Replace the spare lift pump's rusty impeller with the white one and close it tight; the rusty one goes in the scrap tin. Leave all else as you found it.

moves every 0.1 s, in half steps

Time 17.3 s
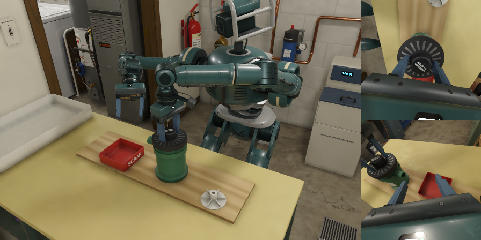C532 R446641480501557418400500499072e429630595 L485645451500600500428500431059e559596459

L500500500500618498500
L500500500500620498500
L498500500500618498500
L500500500500620498500
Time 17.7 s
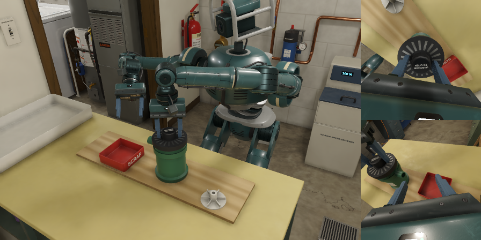C532 R446641480501557418400500499072e429630595 L485645451500600500401500510059e559599457

L500500500500620498500
L500500500500620498500
L500500500500620498500
L500500500500620498500
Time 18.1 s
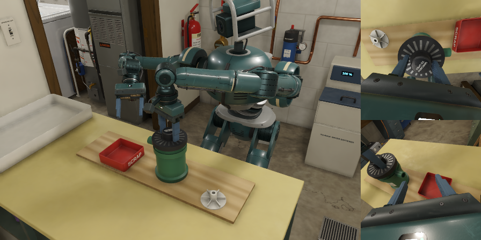C532 R446641480501557418400500499072e429630595 L485645451500600499445501583059e559602456

L500500500500620498500e500504498
L500500500500618498500
L500498500500620498500
L500500500500618498500
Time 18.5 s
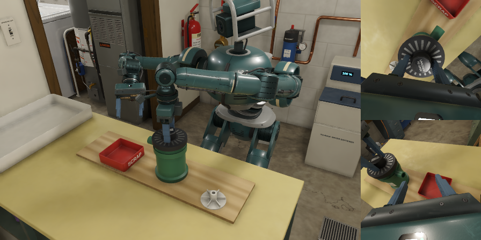C532 R446641480501557418400500499072e429630595 L485645451500600499528501596059e559603455

L500500500500620498500
L500500500500618498500
L500500500499620496500
L500500500499618496500
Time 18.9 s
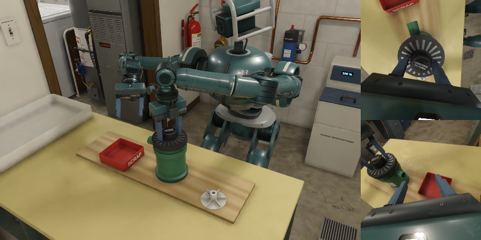C532 R446641480501557418400500499072e429630595 L485645451500600499592500540059e558605455

L498500500502620498500
L500500500502620498500
L500502500500620498500
L500500500500618498500
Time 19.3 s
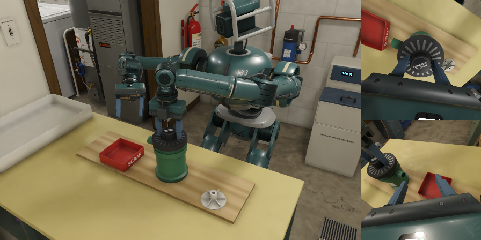C532 R446641480501557418400500499072e429630595 L485645451500600500589500454059e558607454

L500500500500610498460
L500500500500572498460
L500500500500528500460
L500500500500504500460
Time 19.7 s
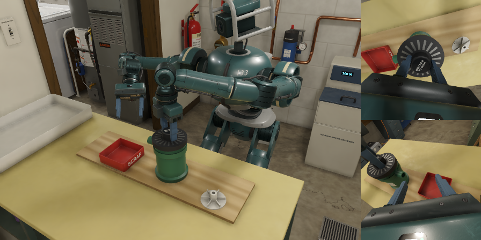C532 R446641480501557418400500499072e429630595 L484645451500600500553500415047e557608454

L500500500500492500490
L500500500500450500490
L500500500500406502490
L500500500500384502500
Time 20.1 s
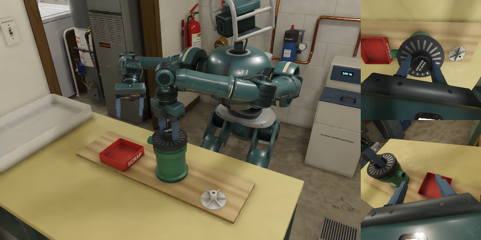C532 R446641480501557418400500499072e429630595 L485645451501600500579499438047e557608455

L500500500498380502500e505484503
L500500500499380504500
L500500500499380504500
L500500500499382504500
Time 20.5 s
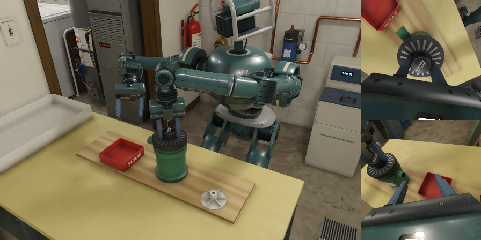C532 R446641480501557418400500499072e429630595 L485645451501600500598499521046e557605455

L500500500499382504500
L500500500497380505500
L500500500497380505500
L500500500497380505500
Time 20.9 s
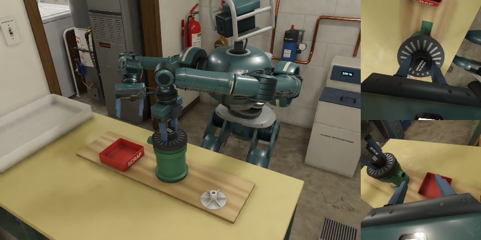C532 R446641480501557418400500499072e429630595 L485645451501600501546499589046e558604456

L500500498496382503500
L500500498496382503500
L500500498496380503500
L500500498496382501500
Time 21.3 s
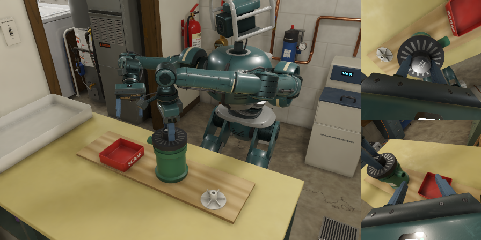C532 R446641480500557418400500499072e429630595 L485645451500600501462499592046e559602456

L500500498498380500500
L500500498498380500500
L500500498498382500500
L500500498498380500500e502480510
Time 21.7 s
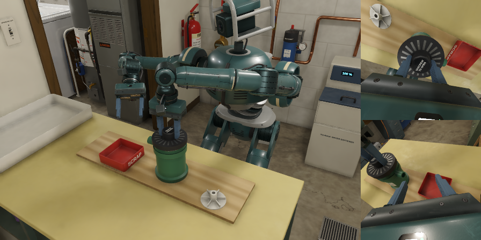C532 R446641480500557418400500499072e429630595 L484645451500600500404500530046e559600457

L500500498498382500500
L500500498498382502500
L502500498498380502500
L502500498498380502500
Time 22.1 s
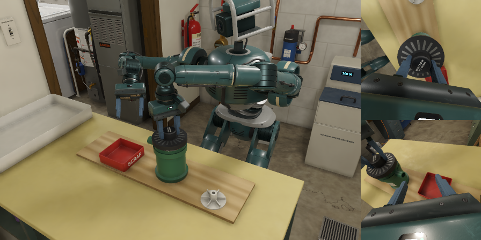C532 R446641480501557418400500499072e429630595 L484645451501600500416501446046e559596459

L502500498498388502500
L502500498498430502500
L502500498496474503500
hold
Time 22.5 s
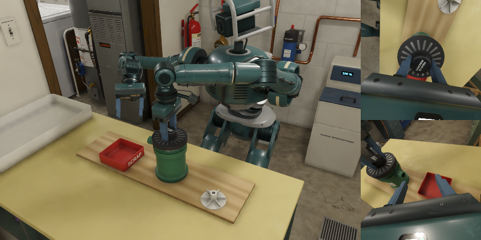C532 R446641480501557418400500499072e429630595 L484645451501600501455501411046e559595460

hold
L502500498496500501513
hold
hold
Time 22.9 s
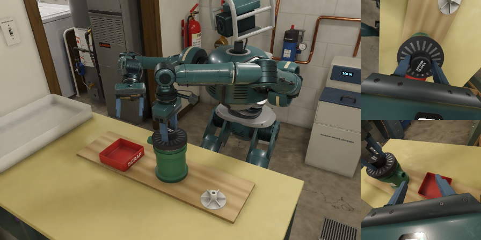C532 R446641480501557418400500499072e429630595 L485645451501600500456500410058e559595460

hold
L498500500500508502500
L500500500500546500500
L500500500500586498500
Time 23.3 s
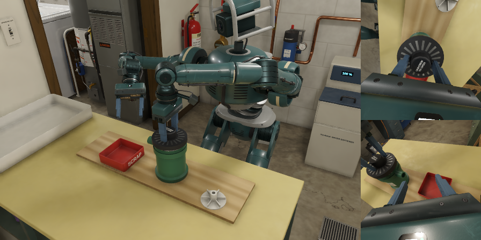C532 R446641480501557418400500499072e429630595 L485645451500600499444500417059e559595459

L500500500500608498500
L500500500500610498500
L500502500500610498500
L498500500500612498500
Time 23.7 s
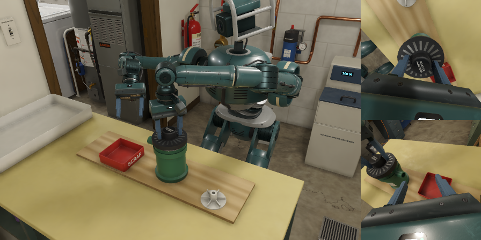C532 R446641480501557418400500499072e429630595 L485645451500600499402500482059e559598458

L500500500502612498500
L500500500502612498500
L500500500500612498500
L500500500500612498500
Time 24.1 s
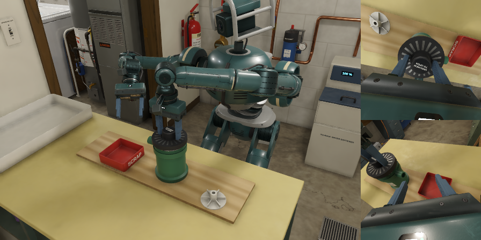C532 R446641480501557418400500499072e429630595 L485645451500600500420501560059e559601457

L500500500500612498500
L500500500500610498500
L500500502500612498500
L500500500500612498500
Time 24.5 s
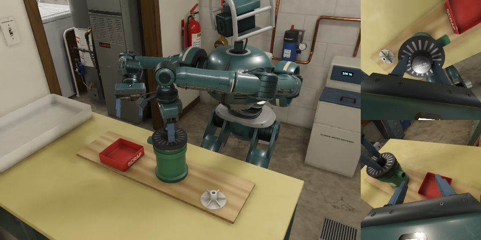C532 R446641480501557418400500499072e429630595 L485645451500600499488501599059e558603456

L500500500500612498500
L500500500502612498500e500502500
L500500500502612498500
L498500500500604498460
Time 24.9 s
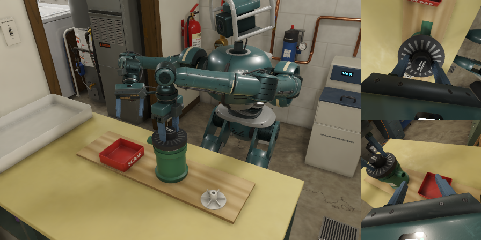C532 R446641480501557418400500499072e429630595 L485645451500600500565500576059e558604455

L500500500500566500460
L500500500500524500460
L500500500500504500460
L500500500500490500490
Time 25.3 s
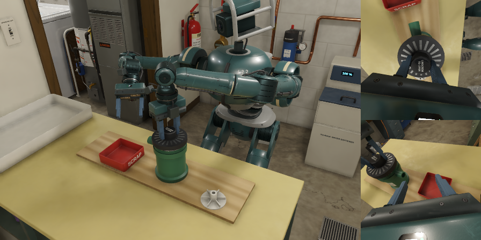C532 R446641480500557418400500499072e429630595 L485645451500600500584500554046e558605455

L500498500500450500490
L500498500500406502490
L500496500500386502500
L500494500498380502500
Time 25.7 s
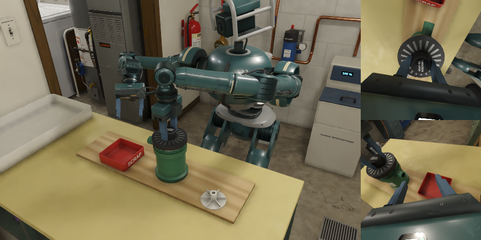C532 R446641480501557418400500499072e429630595 L485645451501600500542500591046e558604456

L500494500499380504500
L500492498499380504500
L500492498499382504500
L500492498497380505500
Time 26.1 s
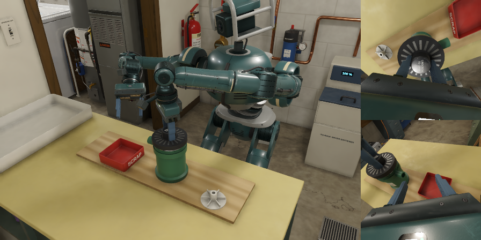C532 R446641480501557418400500499072e429630595 L485645451501600501456500590046e558602456

L500492500496380503500
L500492500496380503500
L500492500496380503500e504478510
L500492500498380502500e504478512
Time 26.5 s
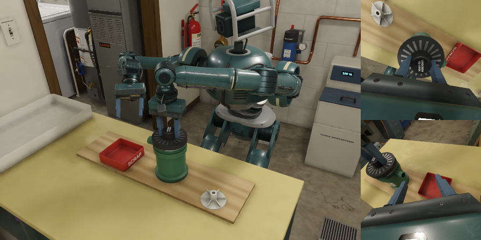C532 R446641480501557418400500499072e429630595 L484644451501600500403500524046e559599457

L500492500498378502500
L500494500498380502500
L500494500498380502500
L500494498496386503500
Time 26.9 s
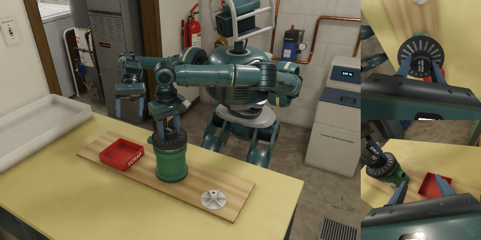C532 R446641480501557418400500499072e429630595 L485644451501600501420501440046e558596459

L500494498496428503500
hold
L502502500500496500500
hold
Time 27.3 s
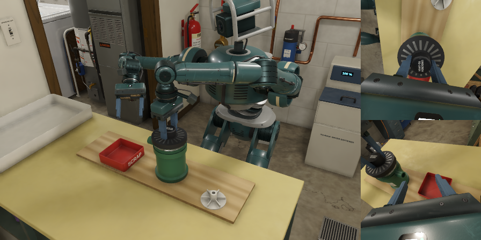C532 R446641480501557418400500499072e429630595 L484643451500600499443499418046e559595460

hold
L500480502
L500458502
L502446500
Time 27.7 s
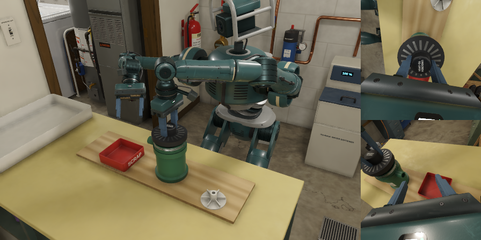C532 R446641480501557418400500499072e429630595 L485639451500600499443500418046e559593461

R504500497 L506448497500500502500
R520496485502500500500 L522458484497500507500
R543492468 L541472469492500513500
R569486450502500500500e489488419 L567482450489500520500
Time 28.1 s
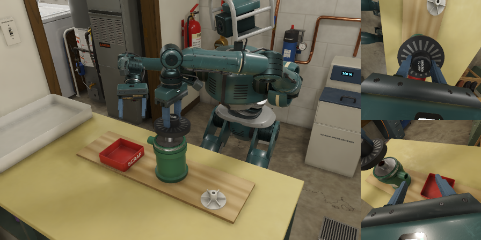C532 R450640477501558418400500499072e428630590 L489630447495600497443494418046e565589460

R585484437504500499500e491484394 L582490442485500523500
R592482432504500499500e502478376 L589494439484500525500
R592482432504500499500e510474379 L589494439484502525500
R590482432 L591494436484502525500
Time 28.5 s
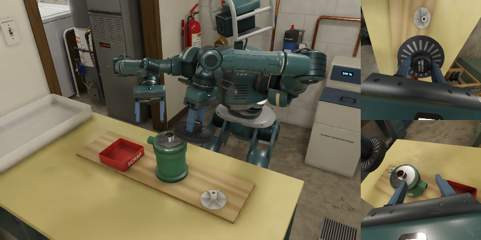C532 R469637463501560420400501499072e428625565 L507629434477596485446475420046e594587450

R583484438502500500500 L589492437484500525500
R565488453502500500500 L589492437484500525500
R543492468502500500500 L589490437484500525500
R525494482 L589490437482500525500e616548513
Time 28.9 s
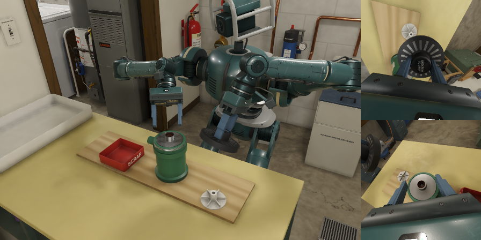C532 R483634452501562421400501499072e433622547 L526627420459587474453455424046e621595448

R513496490 L589490439482500525500e609552521
R506498497 L589490439484500525500e602560526
L587490439484500525500e590562530
L585490439484500525500
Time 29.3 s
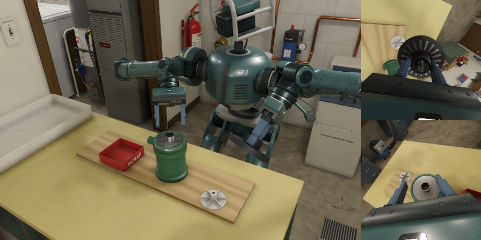C532 R485634450501562421400501499072e434621545 L545625406443574464463438431046e643607453

L580490444485500523500
L562492455489500518500
L540494471492500513500
L522496484495498507500
